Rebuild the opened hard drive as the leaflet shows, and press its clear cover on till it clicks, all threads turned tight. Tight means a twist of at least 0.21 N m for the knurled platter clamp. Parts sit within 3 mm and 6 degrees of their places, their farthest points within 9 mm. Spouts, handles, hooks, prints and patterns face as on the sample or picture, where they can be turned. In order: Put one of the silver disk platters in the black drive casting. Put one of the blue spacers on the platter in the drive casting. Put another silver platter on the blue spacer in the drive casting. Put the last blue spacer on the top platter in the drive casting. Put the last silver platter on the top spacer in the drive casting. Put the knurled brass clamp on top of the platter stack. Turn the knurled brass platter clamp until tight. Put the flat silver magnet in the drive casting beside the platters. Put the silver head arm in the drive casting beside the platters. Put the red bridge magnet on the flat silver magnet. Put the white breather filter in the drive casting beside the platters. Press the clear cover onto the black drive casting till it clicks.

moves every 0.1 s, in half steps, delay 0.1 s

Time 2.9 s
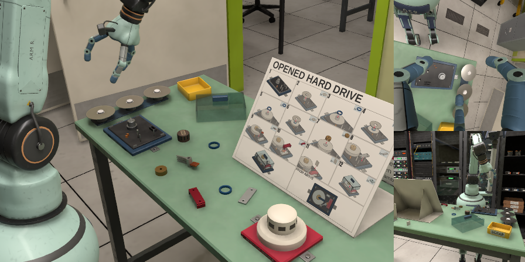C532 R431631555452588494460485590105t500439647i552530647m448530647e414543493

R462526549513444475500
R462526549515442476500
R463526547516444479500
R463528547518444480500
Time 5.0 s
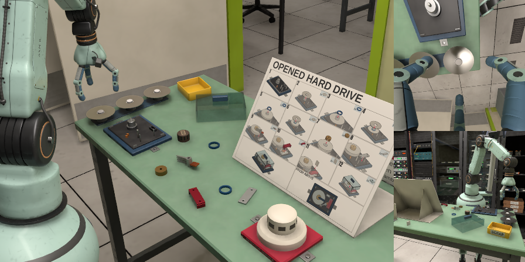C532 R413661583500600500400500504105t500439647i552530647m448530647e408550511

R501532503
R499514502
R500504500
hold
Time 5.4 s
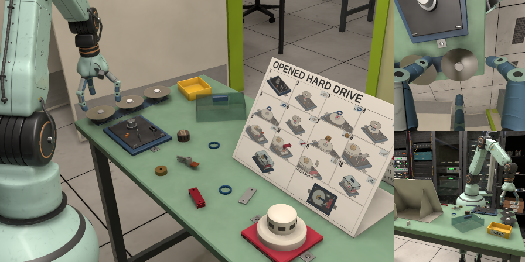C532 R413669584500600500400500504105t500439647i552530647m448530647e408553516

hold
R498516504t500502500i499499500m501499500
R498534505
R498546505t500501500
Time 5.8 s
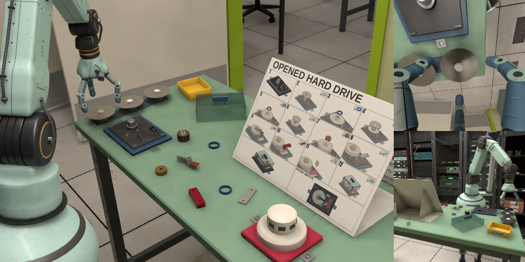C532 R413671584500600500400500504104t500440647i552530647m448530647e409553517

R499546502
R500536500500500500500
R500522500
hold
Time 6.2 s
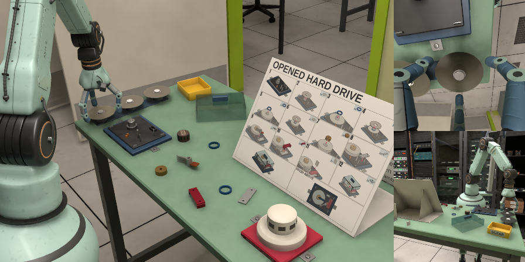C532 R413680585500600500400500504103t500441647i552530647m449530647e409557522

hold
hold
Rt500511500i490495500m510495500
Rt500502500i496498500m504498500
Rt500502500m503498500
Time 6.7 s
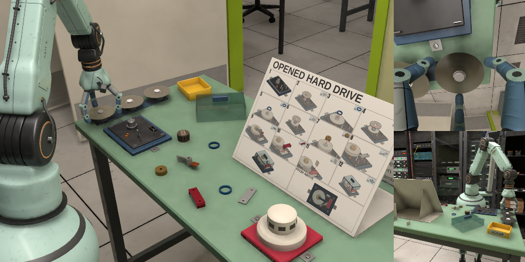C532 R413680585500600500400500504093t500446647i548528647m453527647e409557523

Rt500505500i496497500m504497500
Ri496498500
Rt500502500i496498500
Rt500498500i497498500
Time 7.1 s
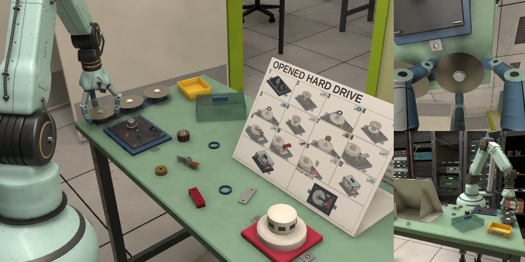C532 R413680585500600500400500504087t500449647i545526647m455526647e409557523

Rt500499500i495497500m505497500
Rt500502500i494497500m506497500
Rt500504500i495498500
Rm504498499
hold
Ri496497499
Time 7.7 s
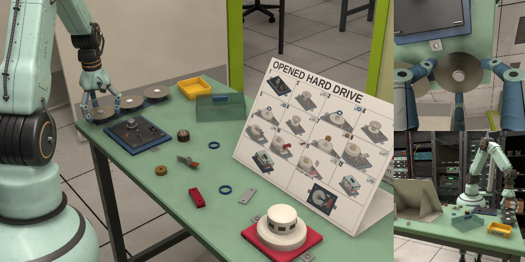C532 R413680585500600500400500504086t500447647i544525647m456525647e409557523

R500498500m505498500
R498490499
R498480499
R500472500
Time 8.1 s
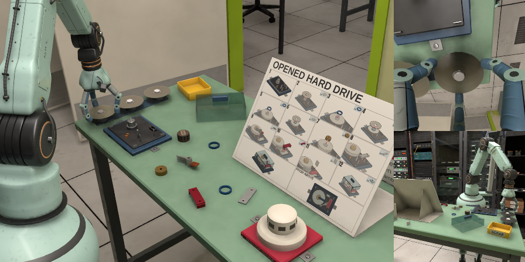C532 R412679585500600500400500504086t500447647i544525646m456525647e409557522

R500476500
R500488500
hold
Ri495498500m504497500
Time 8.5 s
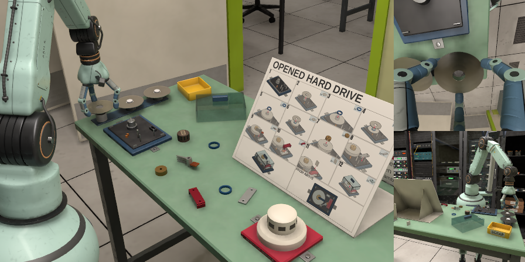C532 R412675585500600500400500504086t500447647i544525646m456525647e409555520

hold
R507498494500498500500
R519496482500496500500
R537492467500492500500
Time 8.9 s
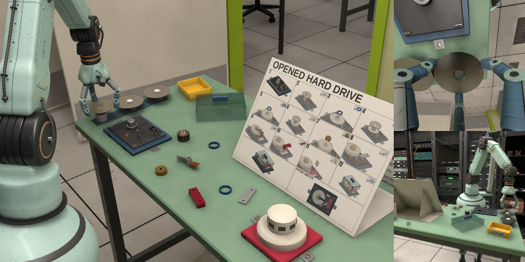C532 R413674584500600500400500503086t500447647i544525646m456524647e409555519

R555490452500486500500
R565488444500484500500
R569488441501484498500
R566490442501484498500
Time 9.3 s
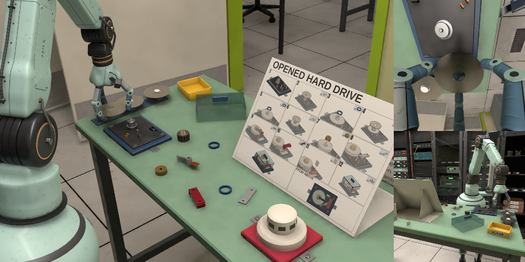C532 R426672573500600501400500493086t500447647i544525646m456524647e412551512

R562492447498486499500
R550496457498490499500
R530506474
R515508487
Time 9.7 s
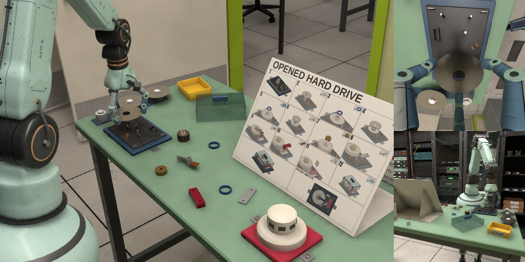C532 R437671563500600501401500484086t500447647i544525646m456524647e415548505

hold
hold
hold
R503508503
R507516503i496497500
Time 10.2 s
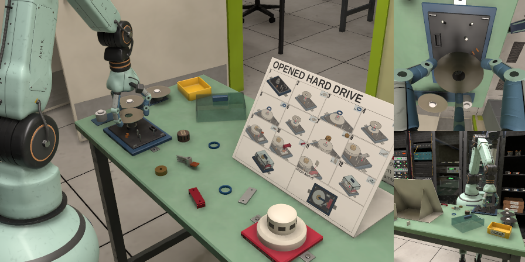C532 R438672562501600500401501484086t500447647i544525646m456524647e415548505

R507518503
R504514502
hold
hold
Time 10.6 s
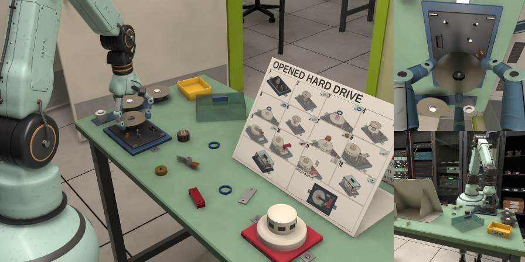C532 R440675563500600500401501484086t500447647i544525646m456524647e417550508

hold
R498504499500510500500
R498506499500526500500
R499506502500548500500
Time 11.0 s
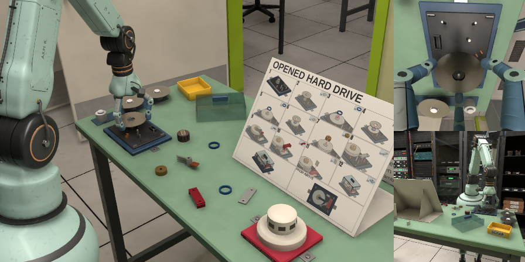C532 R440676563501600500401501490086t500447647i544524646m456524647e417550508

R499502502500564500500
R500502500500572500500
R500502500500572500500m504496499
R502506501500554500500
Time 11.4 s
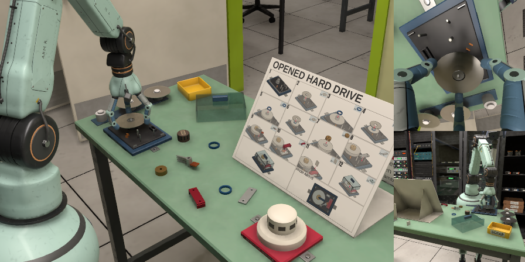C532 R439677563501600500407501537086t500447647i544524646m456524647e417550508

R502510501500534500500
R500512500500526500500
R500512500500524500500
R500512500500524500500
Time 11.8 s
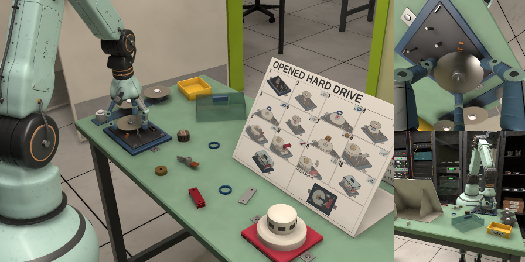C532 R440679563501600500420501560086t500447647i544524647m456523646e418551510

R500510500500522500500
R500506500500514500500
hold
hold
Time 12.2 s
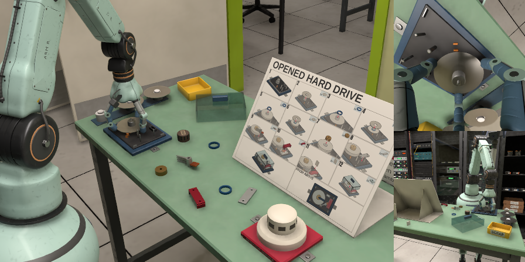C532 R440681563501600500429501570086t500447647i544524646m456523646e418552511

Rt500502499i497498500m503498500
Rt500501500i499499500m501499500
Rt500499500i501501500m499501500
Rt500497500i503502500m497502500
Rt500495500i505503500m496503500
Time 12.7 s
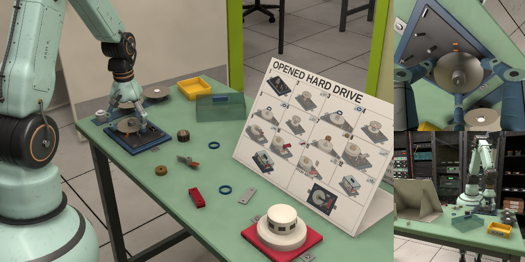C532 R440681563501600500429501570088t500446647i545525647m455524646e418552511

Rt500494500i506504500m494504500
Rt500497500i504503500
Rm497503500
Rt500501500
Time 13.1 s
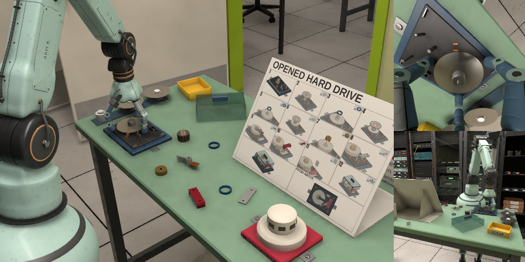C532 R440681563501600500429501570101t500441647i550528647m450528646e418552511

R500492500m500501500
R500480500
R500466500
R500458500
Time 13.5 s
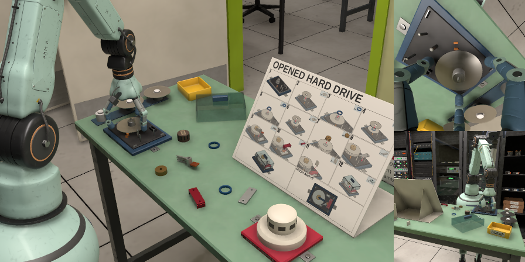C532 R440678563501600500429501570101t500442647i551529647m449529646e418551510

R500462500
R500474500
R500488500
hold
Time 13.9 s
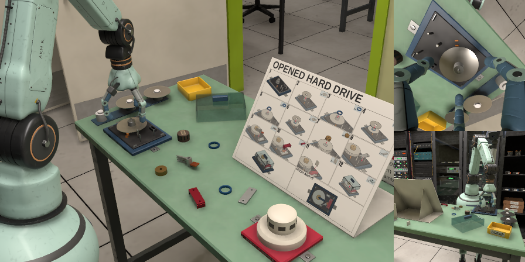C532 R440671563501600500429501570101t500442647i551529647m449529646e416548505

hold
hold
R521500492500496500500t500512500i489494500m511494500
R546500481500490500500
R573500470500482500500i490494500m511494500
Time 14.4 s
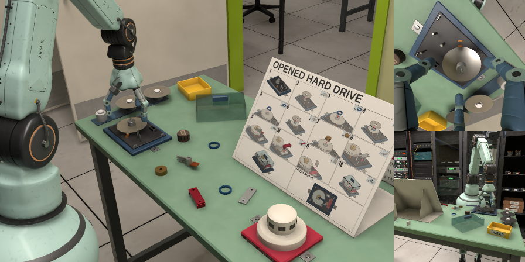C532 R443671562501600500427501569090t500447647i546526647m454526646e416548505

R590500462500478500500t500505499i489494493m511494493
R598502459500476500500t500509494i489494490m510494490
R599508457500476500500t500511490i489494487m511494487
R601514458501476498500t500511488i492495491m508495491
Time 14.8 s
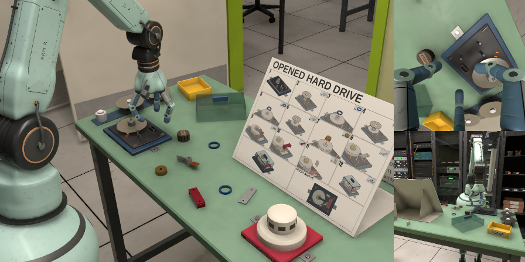C532 R462671553500600500417500556060t500459644i532518639m468518639e421549503

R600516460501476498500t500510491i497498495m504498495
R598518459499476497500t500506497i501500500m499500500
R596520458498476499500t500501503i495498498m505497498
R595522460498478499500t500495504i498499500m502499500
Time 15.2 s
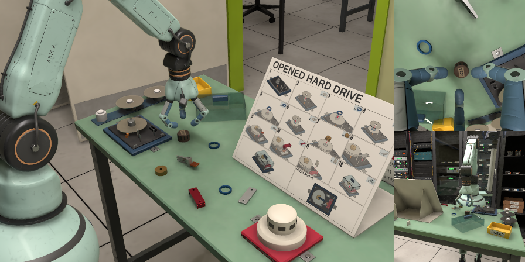C532 R483674544500600501408500540045t500470634i527515633m473515633e431553504

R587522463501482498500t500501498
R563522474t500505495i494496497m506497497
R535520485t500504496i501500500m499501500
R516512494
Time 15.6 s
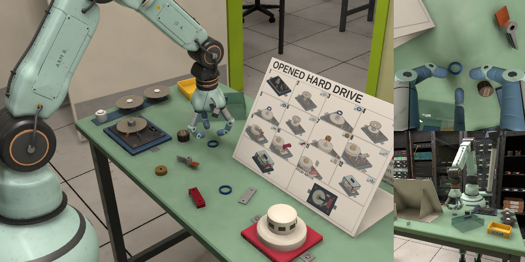C532 R499679537499600501405499530037t500471633i522513631m478513631e442559504

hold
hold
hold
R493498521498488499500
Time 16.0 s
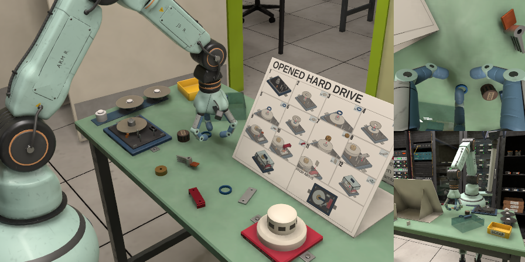C532 R500680537500600501405500530042t500471633i525514632m475515632e444560505

R487494543498478499500
R483494556500470500500
R481494560500468500500
R485502548500476500500
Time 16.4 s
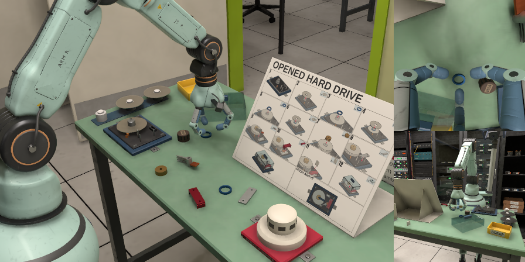C532 R498679546500600500401500514042t500471633i525514632m475515632e443561508

R490508531500486500500
R496508514
R498502504
hold
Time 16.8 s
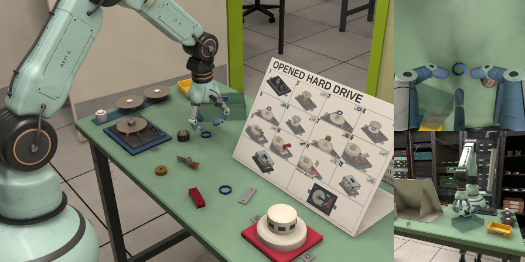C532 R496680552500600499400500504042t500471633i525514632m475515632e442563511

hold
R502514501
R502530501
R499538502
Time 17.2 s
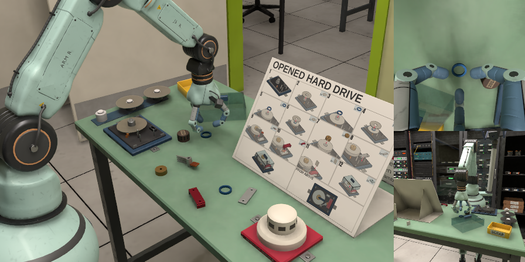C532 R496682552500600500400500505042t500471633i525514632m475515632e443563511

R498536499
R500526500
R500518500
R500508500
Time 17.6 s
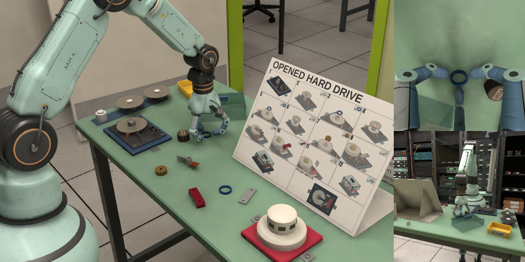C532 R496689552500600500400500505042t500471633i525514632m475515632e445566514

hold
R500502500i500501501m500500501
hold
Rt500505501i496498501m504498501
Rt500505500
Ri496498500m504497500
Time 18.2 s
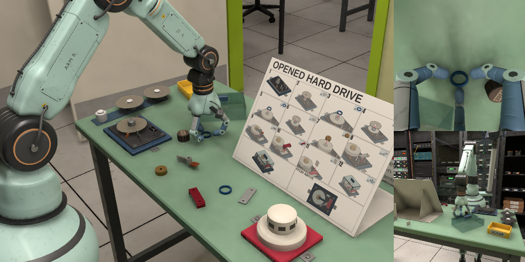C532 R496689552500600500400500504038t500474633i524513632m476514632e446567514

Rt500503500i496498500m504497500
Ri496498500m504497500
Rt500502500i496498500m504498500
Rt500498500i499500500m501500500
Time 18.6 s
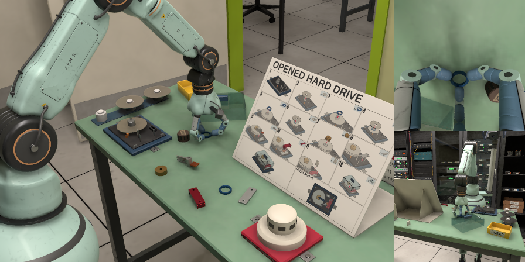C532 R496689552500600500400500505029t500477633i520511632m481511632e446567514

Rt500500499i498499499m502499499
Rt500502498i496498497m504498497
R500494500i497498498m504498498
R500486500t500503499i496498498
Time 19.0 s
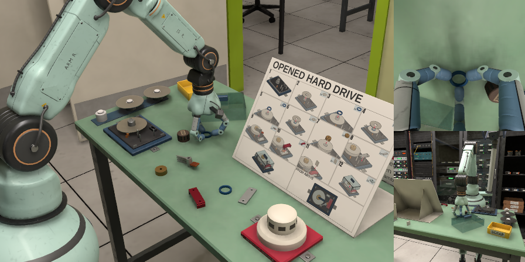C532 R496689552500600500400500505028t500477632i519511632m482511632e446567514

R500476500i497498499m503498499
R500472500t500503499i496497498m504497498
R500480500t500504499m505497498
Rt500505498i494496497m506496497
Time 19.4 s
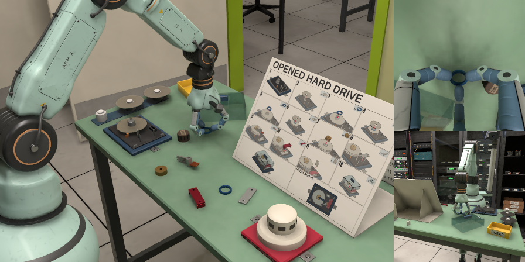C532 R496684552500600500400500505026t500477632i518510631m482510632e444565512

hold
hold
R481490502m507497496
R460480506500502500500
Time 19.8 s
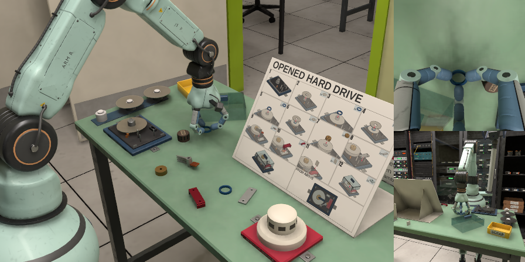C532 R495684552500600500400500505026t500477632i517510632m482509632e444564512

R438468511500504500500
R422460517500506500500
R410460518501506498500i495495497
R404466518501506498500
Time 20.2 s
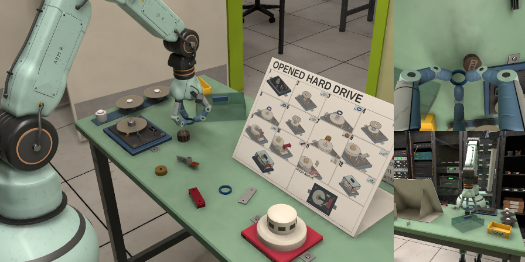C532 R481676555501600500400501508026t500478632i517510632m482510632e435558510

R402476517500506500500
R402488517500506500500
R401496519502506501500
R401500519502506501500
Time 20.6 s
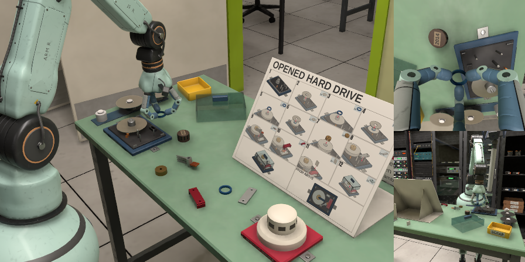C532 R460672559503600501401503512026t500477632i518510632m482510632e423551506

R406506518
R418514515499504502500
R447522511
R476526504
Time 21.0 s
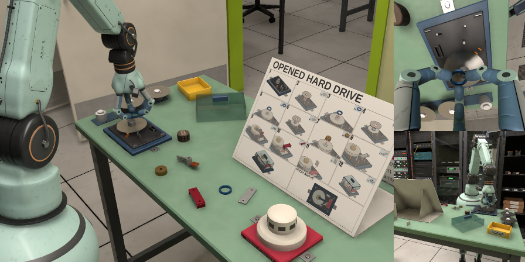C532 R441674562503600501401503516026t500477632i518510632m482510632e417549506

R494516499
R500506500t500506497i495494496m506496496
hold
hold
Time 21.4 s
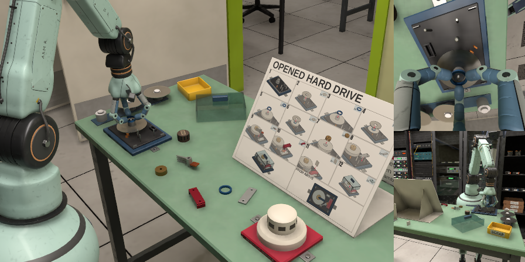C532 R439677563503600501401502516026t500478632i518509632m482510632e417550508

R502500501497500501500
R502502501497500503500
R500506500
R500510500t500505497i494497496m506496496
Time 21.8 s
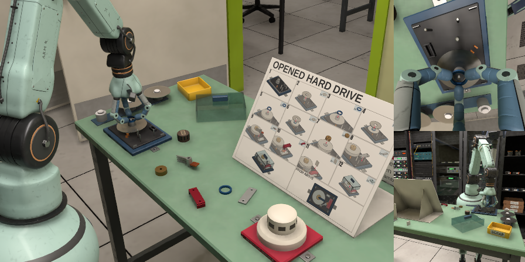C532 R440678563501600499401501516026t500478632i519508632m482509632e417551509

R500512500
R500514500
R500514500
R500514500i493498497
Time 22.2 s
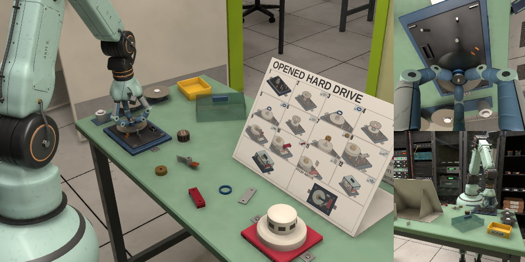C532 R440680563501600499401501516026t500478632i519508632m482509632e418552511

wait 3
Rt500502499i496499499m503498499
Rt500500501i499500500m501500500
Rt500498500i502501500m498501500
Rt500495500i504502500m496502500
Rt500493500i506504500m494504500
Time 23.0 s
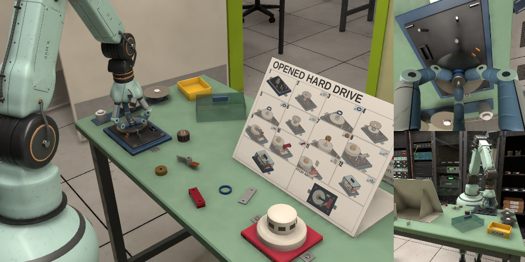C532 R440681563501600499401501516027t500477632i519509632m481510632e418552512

Rt500495500i505504500
Rt500498500
Ri501502500
hold
